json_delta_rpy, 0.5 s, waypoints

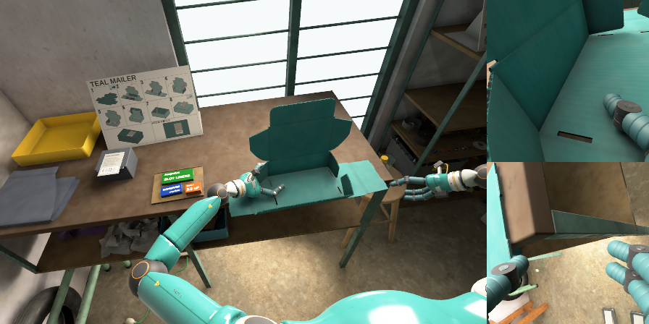R 522 -342 801, 44 55 -71, -14 -74 -66, 74, tips 0 -46 146, 12 45 146, -12 44 147. L 620 96 844, 41 -87 -29, -91 -34 -25, 67, tips 0 42 145, 12 -42 147, -12 -42 147. Base. Camera 31 228 1562, 69 -3 -72, -11 -99 -7

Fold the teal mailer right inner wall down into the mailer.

{"right": {"position": {"x": 2.4, "y": 31.9, "z": -44.8}, "rotation": {"roll": 1.5, "pitch": -0.9, "yaw": 0.6}, "grip": 0.59, "thumb": {"thumb_x": 0.0, "thumb_y": -0.5, "thumb_z": -0.6}, "index": {"index_x": 0.0, "index_y": 0.7, "index_z": 0.2}, "middle": {"middle_x": 0.0, "middle_y": 0.3, "middle_z": 0.3}}, "left": {"position": {"x": 0.5, "y": -0.3, "z": -14.0}, "rotation": {"roll": 1.6, "pitch": -0.9, "yaw": 0.3}, "grip": 0.54, "thumb": {"thumb_x": 0.0, "thumb_y": 4.4, "thumb_z": 0.0}, "index": {"index_x": 0.0, "index_y": 6.7, "index_z": -0.1}, "middle": {"middle_x": 0.0, "middle_y": 0.4, "middle_z": 0.3}}, "base": {"forward": 0.1, "left": -0.1, "turn_left": 0.0}}
